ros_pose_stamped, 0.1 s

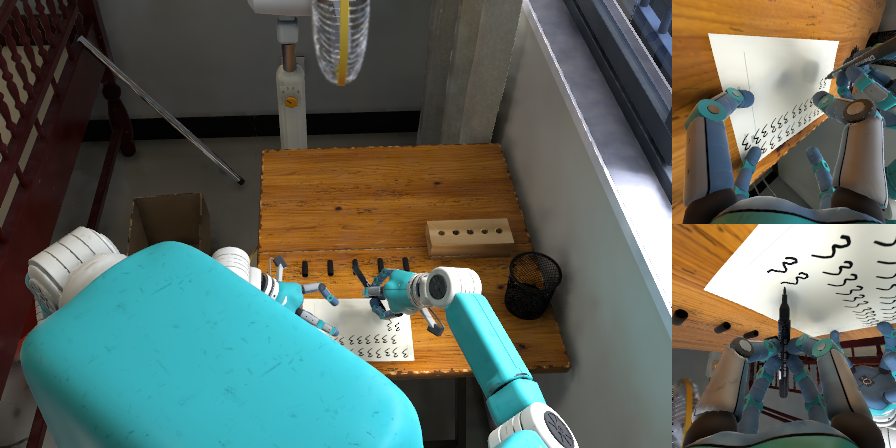R 470 98 720, 1 72 -69, -71 49 51, 11, tips 0 -12 122, 13 0 122, 0 12 121, -12 0 122. L 365 146 700, 45 -56 -70, 86 6 51, 80, tips 0 47 123, 48 0 123, 0 -47 123, -47 0 123. Base. Camera -204 -346 1773, 53 43 -73, 62 -78 0
right_pose: {position: {x: 0.4700, y: 0.0977, z: 0.7199}, orientation: {x: -0.350, y: 0.850, z: 0.361, w: 0.154}}
right_gripper: {position: 0.0110}
right_thumb: {thumb_x: 0.0000, thumb_y: -0.0122, thumb_z: 0.1216}
right_index: {index_x: 0.0125, index_y: 0.0000, index_z: 0.1216}
right_middle: {middle_x: 0.0000, middle_y: 0.0123, middle_z: 0.1215}
right_ring: {ring_x: -0.0123, ring_y: 0.0000, ring_z: 0.1215}
left_pose: {position: {x: 0.3651, y: 0.1460, z: 0.6999}, orientation: {x: 0.686, y: 0.616, z: -0.021, w: 0.387}}
left_gripper: {position: 0.0804}
left_thumb: {thumb_x: 0.0000, thumb_y: 0.0466, thumb_z: 0.1230}
left_index: {index_x: 0.0475, index_y: 0.0000, index_z: 0.1226}
left_middle: {middle_x: 0.0000, middle_y: -0.0472, middle_z: 0.1231}
left_ring: {ring_x: -0.0468, ring_y: 0.0000, ring_z: 0.1228}
base: {forward: 0.0000, left: 0.0000, turn_left: 0.000}

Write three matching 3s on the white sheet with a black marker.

right_pose: {position: {x: 0.4519, y: 0.0996, z: 0.7208}, orientation: {x: -0.350, y: 0.850, z: 0.362, w: 0.153}}
right_gripper: {position: 0.0000}
right_thumb: {thumb_x: 0.0000, thumb_y: 0.0089, thumb_z: 0.1076}
right_index: {index_x: -0.0174, index_y: -0.0010, index_z: 0.0994}
right_middle: {middle_x: 0.0010, middle_y: -0.0185, middle_z: 0.0957}
right_ring: {ring_x: 0.0168, ring_y: -0.0010, ring_z: 0.1003}
left_pose: {position: {x: 0.3642, y: 0.1463, z: 0.6947}, orientation: {x: 0.686, y: 0.616, z: -0.021, w: 0.386}}
left_gripper: {position: 0.0907}
left_thumb: {thumb_x: 0.0000, thumb_y: 0.0468, thumb_z: 0.1227}
left_index: {index_x: 0.0522, index_y: 0.0000, index_z: 0.1224}
left_middle: {middle_x: 0.0000, middle_y: -0.0573, middle_z: 0.1231}
left_ring: {ring_x: -0.0470, ring_y: 0.0000, ring_z: 0.1228}
